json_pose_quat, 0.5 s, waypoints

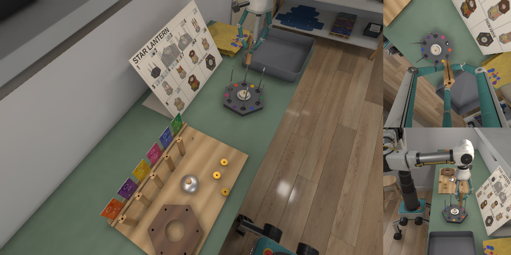R 482 -567 211, 0 0 -100, 37 -93 0, 17, tips 0 -13 199, 14 9 199, -13 8 199. Base. Camera 312 67 706, 33 -41 -85, -86 -51 -8
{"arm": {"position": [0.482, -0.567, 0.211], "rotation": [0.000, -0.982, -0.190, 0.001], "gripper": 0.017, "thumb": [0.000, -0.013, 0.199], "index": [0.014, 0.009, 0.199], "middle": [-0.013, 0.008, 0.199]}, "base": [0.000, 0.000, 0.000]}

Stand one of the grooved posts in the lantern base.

{"arm": {"position": [0.481, -0.568, 0.203], "rotation": [-0.025, -0.983, -0.181, -0.001], "gripper": 0.002, "thumb": [0.000, -0.002, 0.196], "index": [-0.002, -0.001, 0.193], "middle": [0.002, -0.001, 0.194]}}
